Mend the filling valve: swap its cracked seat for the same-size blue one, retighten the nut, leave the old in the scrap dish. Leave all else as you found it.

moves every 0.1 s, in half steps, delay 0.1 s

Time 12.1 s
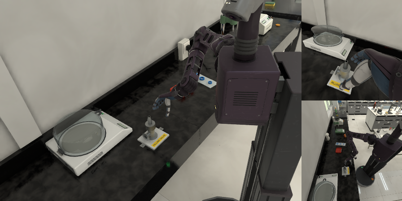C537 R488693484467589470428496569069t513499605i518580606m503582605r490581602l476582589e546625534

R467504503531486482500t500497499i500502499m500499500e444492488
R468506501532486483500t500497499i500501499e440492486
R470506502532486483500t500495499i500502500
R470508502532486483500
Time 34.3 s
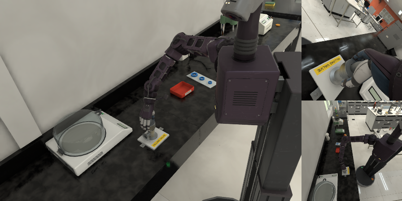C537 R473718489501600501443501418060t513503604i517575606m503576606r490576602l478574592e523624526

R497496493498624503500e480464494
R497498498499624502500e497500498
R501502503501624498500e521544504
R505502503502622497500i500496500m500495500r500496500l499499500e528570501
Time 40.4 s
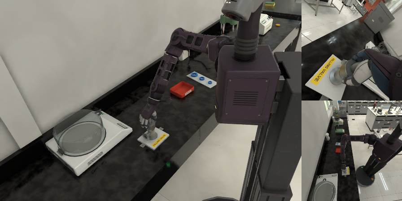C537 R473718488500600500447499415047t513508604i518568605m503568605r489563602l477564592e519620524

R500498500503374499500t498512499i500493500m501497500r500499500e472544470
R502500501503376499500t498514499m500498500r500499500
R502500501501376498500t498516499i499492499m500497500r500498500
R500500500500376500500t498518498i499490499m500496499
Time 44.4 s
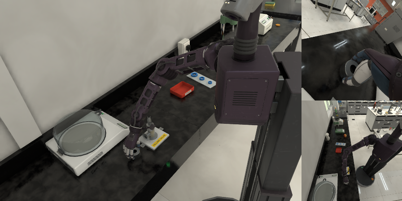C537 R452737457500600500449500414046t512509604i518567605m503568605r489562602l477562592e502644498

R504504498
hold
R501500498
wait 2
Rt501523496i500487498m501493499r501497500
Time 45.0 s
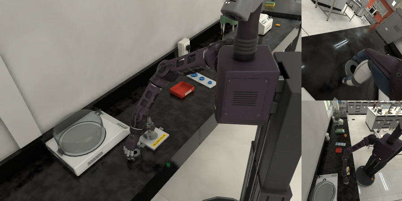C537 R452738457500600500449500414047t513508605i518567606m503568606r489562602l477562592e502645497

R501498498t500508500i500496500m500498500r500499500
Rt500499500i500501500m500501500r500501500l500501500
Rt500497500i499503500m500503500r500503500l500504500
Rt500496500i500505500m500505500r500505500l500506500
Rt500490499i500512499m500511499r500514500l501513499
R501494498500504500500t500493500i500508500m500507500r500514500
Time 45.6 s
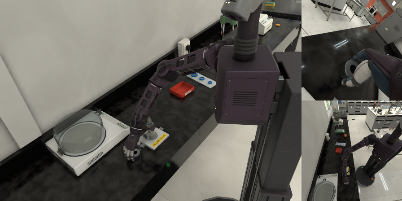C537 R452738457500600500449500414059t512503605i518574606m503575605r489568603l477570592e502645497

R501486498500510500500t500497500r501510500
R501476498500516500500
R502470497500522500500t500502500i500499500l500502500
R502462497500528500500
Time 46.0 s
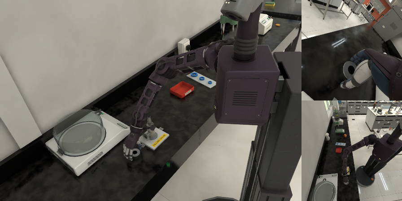C537 R452734457500600500440500420066t512499604i518579606m503578606r490578603l477577591e501639499

R502456497500532500500l499502499
R501452498500534500500
R501454498500534500500
R501460498500530500500
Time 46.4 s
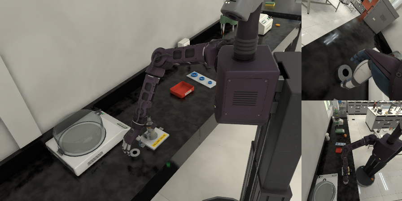C537 R452725457500600500424500435065t512500604i518578605m503578606r490578603l477577591e496627500

R501468498500524500500
R501480498
hold
R502498497501500498500
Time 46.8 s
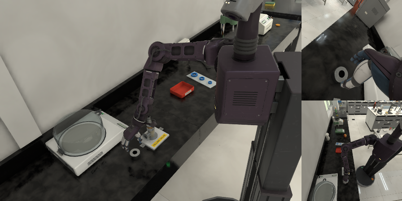C537 R452721457500600500417499444065t512500604i518578605m503578606r490578603l477576591e495622499

hold
hold
hold
Ri499501500m500499500
Rt500497500i498504500m500489498r500495499l500502499
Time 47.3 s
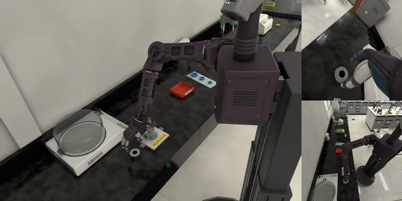C537 R452721457500600500417500444065t512500604i518578605m503578606r490578603l477576591e494621499

R501500498t500493500i497507500m501470485r500475492l501487502
Rt500491499i496509498m502464469r501459474l505464492
Rt501492499m502472465r502464461l505457470
Ri498503499m501488475r502482463l502473457
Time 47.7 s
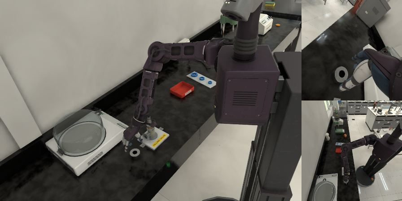C537 R452721457500600500417500444059t512492604i513586605m505540577r491538578l482539583e494622499

Rr501496479l500494468
Rm500499494l500502488
Rr500500497l501501496
hold
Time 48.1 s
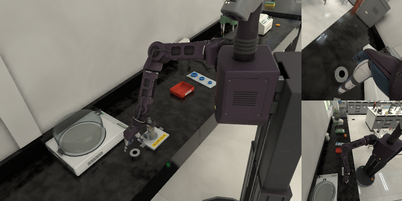C537 R452721457500600500417500444061t513489603i513589604m505537564r492534556l482532552e494622499

R503496499499504502500t500516501i500488501m500500499
R505488503496508502500
R508480505493516500500t499514500i500487500
R508472510490522501500t500511500i500488500
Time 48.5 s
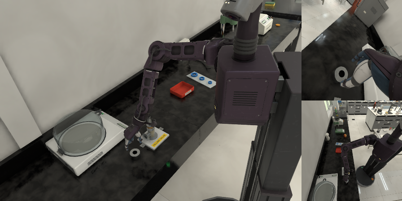C537 R453719458500600498415498448039t513505604i513576605m505537563r492534555l483532550e496621501

R511468512487528501500t500506500i500494500e528494542
R514462516485534502500t501518498i501483499m500500498r500500498l500500498e543504556
R515458517483538501500t500504500i500496500m500500499r500499500l500501500e553508562
R515456517483538501500t500516497i501483497m500500498r500500499l500501499e558512561
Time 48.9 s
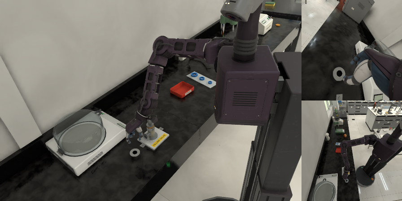C537 R455712461497599488405493468018t513518604i513561605m505537561r492534554l482533549e503620511

R515458517485536502500t499495501i499504501m500500501r500500501l500500501e558516554
R515460517483536504500i499505501e561524549
R517462518482538503500e560522543
R519464519482538503500i500503500
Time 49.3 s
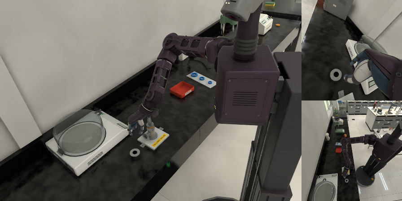C537 R458704464491597478401490494023t512515605i512564606m505537562r492534555l482533550e514624520

R519468522483538501500
R519472522485538502500
R522474526482538503500
R525478528482538503500
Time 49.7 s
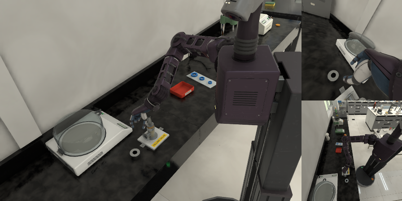C537 R461698469483594470403490521025t512514605i513565606m505537562r492534555l482533550e523626526

R529480533482538503500
R531484534485538502500
R533490538485538502500
R536496540483538501500e546500517
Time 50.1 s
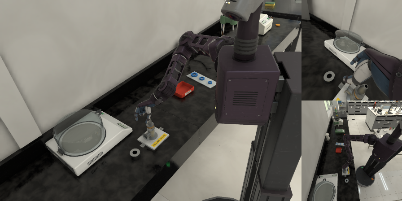C537 R467695476474590465412492546025t512514605i513565606m505537562r492534555l482533550e533627530

R535500541482536503500
R534502540485534502500
R531502537487530501500
R527502529490526501500
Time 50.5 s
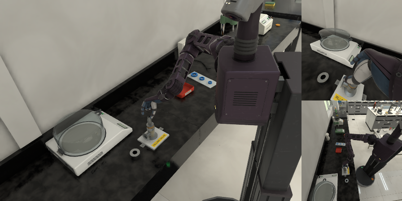C537 R473695484464586463425497566025t512514605i513565606m505537562r492534555l482533550e541627532

R519502519492518502500
R511502509494512501500
R506502506
hold
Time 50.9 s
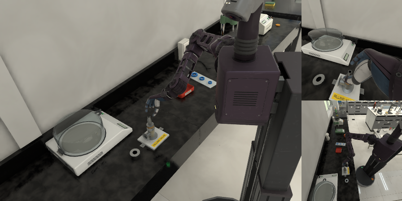C537 R476695487460584463432500573025t512514605i513565606m505537562r492534555l482533550e545627533

hold
hold
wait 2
R495516504498502499500t500501500i500499500
R489536510
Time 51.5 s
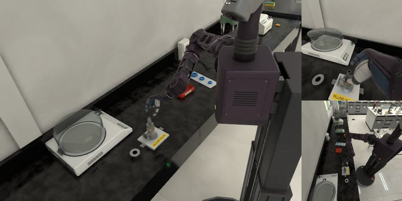C537 R476696488460584463432500573025t512514605i513565606m505537562r492534555l482533550e545628533

R489556510
R491562506e480526487
R497552501e481522488
R498536499
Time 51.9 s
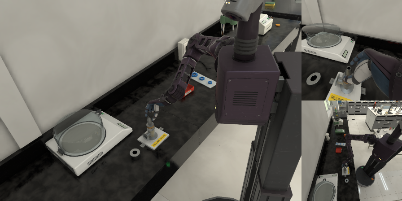C537 R474707489460584462432501574024t512514605i513565606m505537562r492534555l482533550e541632531

R499518497
hold
hold
R501500498t500506500i500494500
Rt500512500i500488500
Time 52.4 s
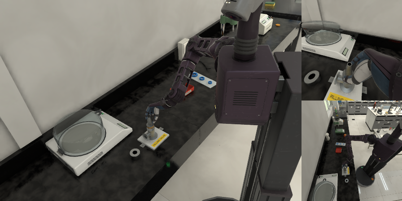C537 R474710489460584462432501574023t512515605i513564606m505537562r492534555l482533550e540634530

Rt500512500i500487500
Rt500503499i500496499
Rt501507497i501491497m500500499r500500499l500500499
Rt502514495i503485494m500500497r500500497l500500498
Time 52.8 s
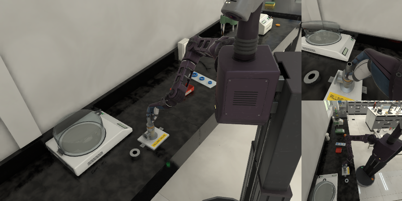C537 R474710489460584462432501574010t512523605i513555606m505537562r492534555l482533550e541634530

Rt502518494i503483494l501500498
Rm500500497l501500498
Ri502485495m500500497r500500498l501500498
Rt502516495r500500498
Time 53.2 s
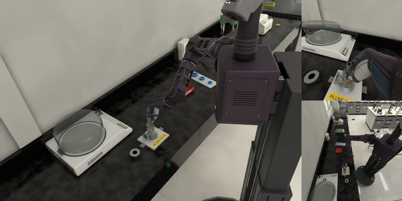C537 R474710489460584462432501574008t512525604i514553605m505537558r492534552l483533547e540634530

Rm500500497r500500498l500500498
hold
Ri502484494m500500498r500500498l500500498
Rm500500498
R498498499
hold
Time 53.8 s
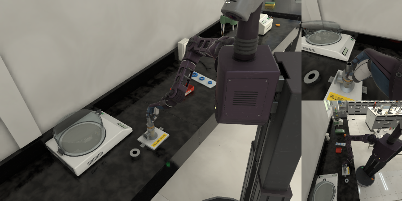C537 R474710489460584462432501574007t512525604i513554605m505537554r492533549l482533545e540634530

Rt503516495m500501498r500501499l500501499
hold
hold
R501484498
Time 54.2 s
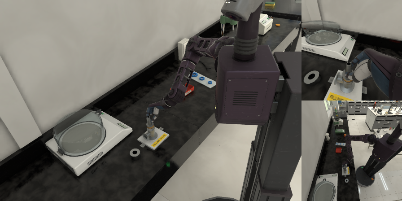C537 R474710489460584462432501574008t513525604i513554605m505538552r492534548l482534544e540634530

R501470498r499501499l500501499
R506458502
R515456510500504500500
R536468525502514501500
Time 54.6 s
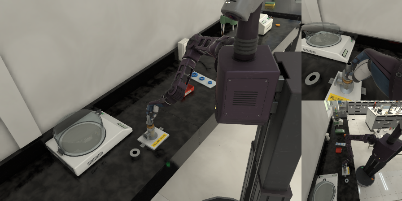C537 R474704490460584463432501574008t513525604i513554605m505538552r491535547l482535543e544630532

R554488542502522501500
R573502556499530502500
R582508564499534502500
R585514564500538500500
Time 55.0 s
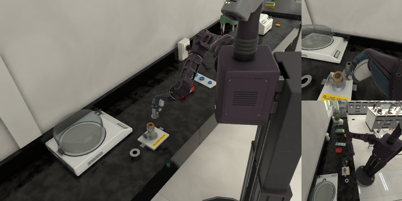C537 R485702499454583469445500584008t513525604i513554605m505538552r491535547l482535543e555627535

R578520559502536501500
R559530545502528501500
R542540531500516500500
R530546524501510498500e522524495
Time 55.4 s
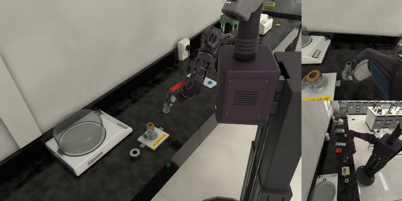C537 R499707510448583480464499593008t513525604i513554605m505538552r491535547l482535543e560627535

R521558516501506498500e526544488
R515574510e526562481
R506576502e517564477
R503566499e514556478
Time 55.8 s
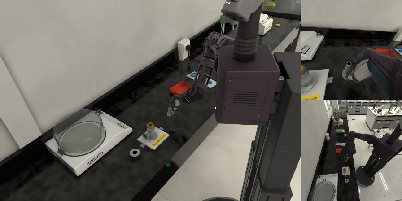C537 R503720514448583482467500594008t513525604i513554605m505538552r491535547l482535543e565637531

R501552498e510544480
R501542498e508536484
R501534498e507528485
R501526498e505522489
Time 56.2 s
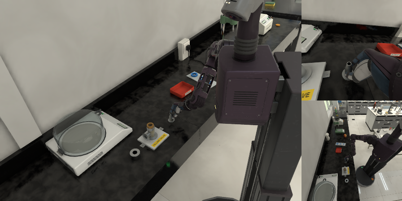C537 R503730514448583482467500594008t513525604i513554605m505538552r491535547l482535543e566645528

R501516498
hold
hold
hold
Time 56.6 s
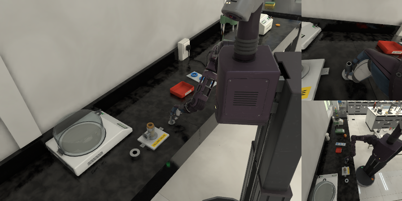C537 R503733514448583482467499594008t513525604i513554605m505538552r491535547l482535543e567647527

R497500498t500510497i501490497r500501500
Rt500502499i500498499r500501500
Rt500498500i500502500r500499500e507502497
R499496497t500497500i500503500r500499500
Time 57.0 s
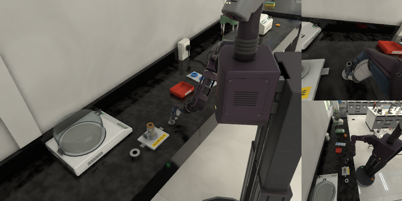C537 R503733514448583482467500595009t513524604i513555605m505538552r491536547l482535543e567647527

R499480497t500493500i500506500m500500501r500499501l500500501
R498458499t500487500i500513500m500499505r500500503l500500502
R498432499t500490500i500510500m500498506r500499503l500499502
R498416496m500499506r500499505l501498505
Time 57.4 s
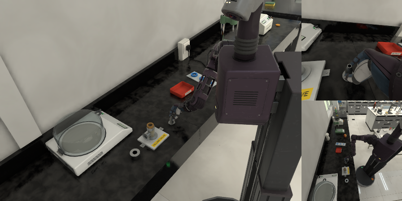C537 R503727514448583482467500595023t513515604i513564605m505537555r491534549l481535544e568642529

R484410480500492500500m500500505l500499503
R464418460500484500500t500495501i500505501r500500503l500500503
R441442436500472500500m500500503r500501503l500500501
R425468421500466500500i500503500r500500502l501499502
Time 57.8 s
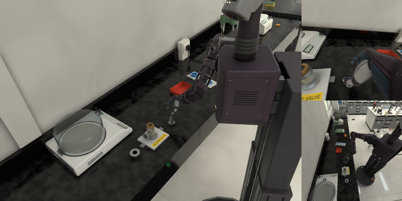C537 R499711509449584479461500592032t513509604i513570606m505537561r492533553l482533548e567635532

R420484413500462500500l501500501
R422488417498464499500l500500501
R436490429497470501500l500500501
R448492443499476502500
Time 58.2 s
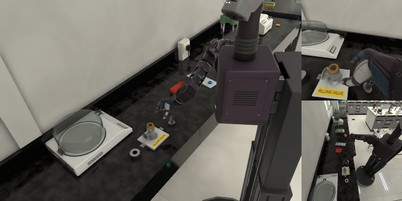C537 R484708493456584467440500580034t513507605i513571605m505536563r492533555l482533550e560643529

R465496461500484500500
R478496474500490500500
R490498486
hold
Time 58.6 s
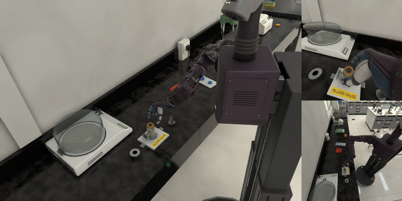C537 R478707486460584463432500574034t513507605i513571605m505536563r492533555l482533550e557646528

R499500497500498500500
hold
hold
R490514508i500499500
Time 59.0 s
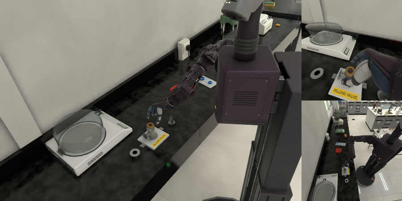C537 R478707485460583462432500573034t513507605i513571605m505536563r492533555l482533550e557646528

R483530515i499500500
R479542518
R484544514
R490538508i501500500e492516490
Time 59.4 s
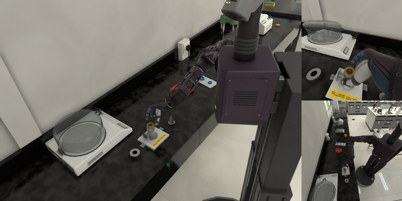C537 R475713488460583462432500573034t513507605i512571605m505536563r492533555l482533550e555649526

R496530502i501500500e493512493
R498518499
hold
R501500498
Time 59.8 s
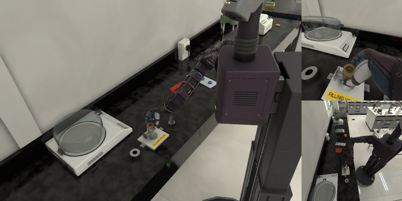C537 R474718489460583462432500573034t513507605i513571605m505536563r492533555l482533550e554651525

Rt500504500i500494500
Rt500511500i500488500
Ri500488500
Rt500510500i500490500
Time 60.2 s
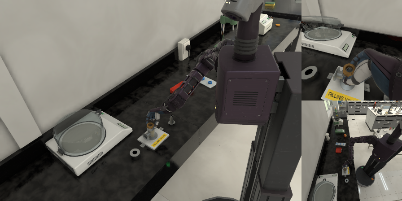C537 R474718489460583462432500573022t513515605i513563605m505536563r492533555l482533550e555651525

Rt500499500i500498500
Rt500503499i501494499m500500499r500500499l500500499
Rt500508498i501490498m500500497r500500498l501500498
Rt500510498i501488497r500500497
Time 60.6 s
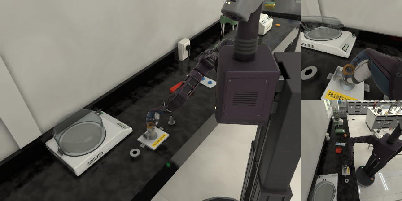C537 R474718489460583462432500573020t513517605i513562606m505536561r492533554l482533549e554651525

Rt501512498i501486497m500500497l501500498
Ri502485497m500500497r500500498l501500498
Rr500500498
Rm500500497r500500498l500500498
Ri501486497r500500498l500500498
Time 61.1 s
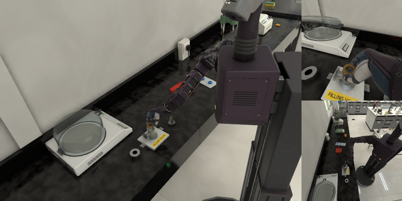C537 R474718489460583462432500573019t513517605i513561606m505536557r492533551l483533547e554651525

hold
R499492497m500500498r500500498l500501498
R501478498
R502460504502502501500
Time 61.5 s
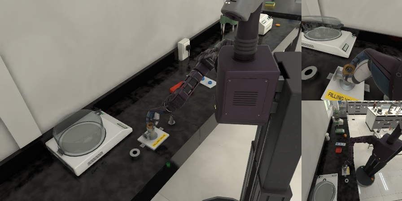C537 R474718489460583462432500573019t513517605i512561606m505537555r492533549l482533544e555650525

R506450516502506501500m500501498r500501499l500501499
R514454537500512500500
R525470566500522500500
R534486588500532500500
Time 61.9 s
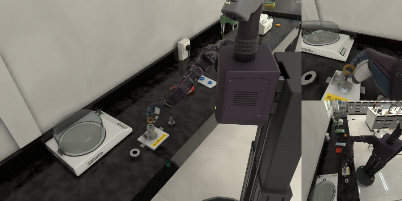C537 R476709494458584465436500577019t513517605i512560606m505537553r492534548l482534543e558643529

R540496604500536500500r500501499l500501499
R542500610500538500500
R542500612502540501500e523452517
R539500606502538501500
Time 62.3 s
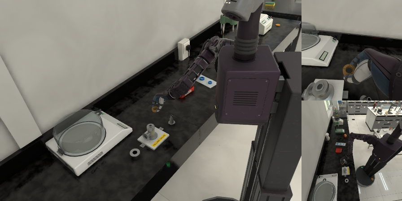C537 R483708515450583476456500590019t513517605i512560606m505537553r492535547l482535542e564634533

R536498596500534500500r499501500
R531500581501528498500
R524498563501520498500
R516500541501514498500
